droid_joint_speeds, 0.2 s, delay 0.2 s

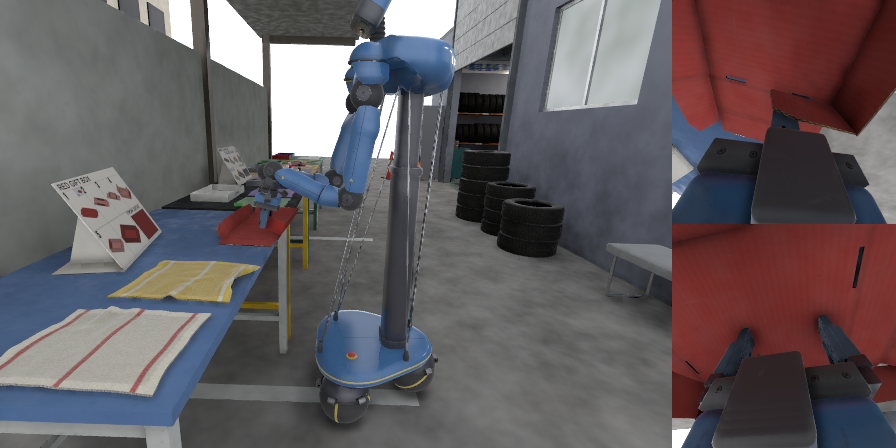R joints -19 11 93 0 -103 22, 481 -76 815, 1 0 -100, -5 -100 0, 94. L joints -17 1 110 -2 -100 -79, 461 109 848, 21 -3 -98, -97 8 -21, 0. Torso joints 681. Base. Camera 195 1505 1232, -2 -97 -26, -100 1 3

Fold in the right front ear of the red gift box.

[0.00, 0.00, 0.00, 0.00, 0.00, 0.00, 0.00, 0.21, 0.33, -0.32, 0.06, -0.16, -0.19, 1.00, 0.000, 0.000, 0.000, 0.00]
